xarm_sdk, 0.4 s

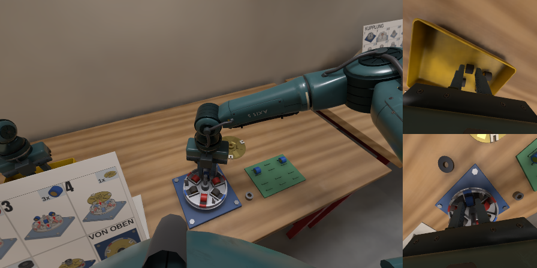R 433 -72 72, 0 0 -100, -25 -97 0, 26. L 505 445 36, 1 1 -100, 44 -90 0, 26. Base. Head -8 45. Camera 110 -11 565, 70 -10 -71, -14 -99 0
right.set_servo_cartesian([433.5, -72.0, 72.1, -179.8, 0.2, -14.7])
right.set_gripper_position(199)
left.set_servo_cartesian([504.7, 445.3, 36.1, -179.8, -0.6, 26.2])
left.set_gripper_position(199)
base.move(0.0, 0.0, 0.0)
head.move(-7.8, 45.2)

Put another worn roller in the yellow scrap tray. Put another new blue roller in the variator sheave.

right.set_servo_cartesian([438.0, -113.4, 122.7, -179.8, -0.1, -7.8])
left.set_servo_cartesian([506.6, 420.5, 107.2, -179.8, -0.7, 21.9])
left.set_gripper_position(195)
base.move(0.0, -0.2, 0.0)
